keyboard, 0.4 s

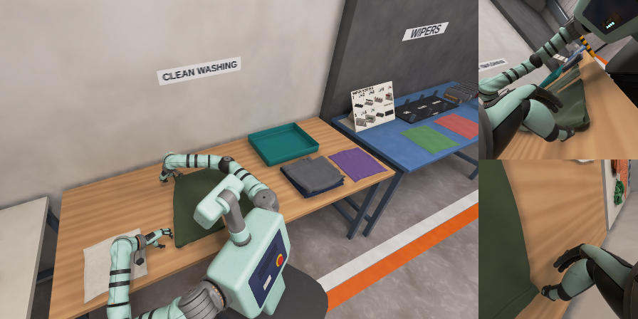R -421 987 987, 12 82 56, -87 36 -33, 38, tips 13 14 105, 18 64 105, 4 64 105. L -345 988 584, 37 91 20, -59 40 -71, 37, tips 13 -14 105, 18 -64 105, 3 -64 105. Base. Camera 1064, -1 65 76, 100 2 0

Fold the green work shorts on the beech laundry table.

R> d4 f21 w21 k2 l3 L> d6 f23 w13 i2 e1 l3
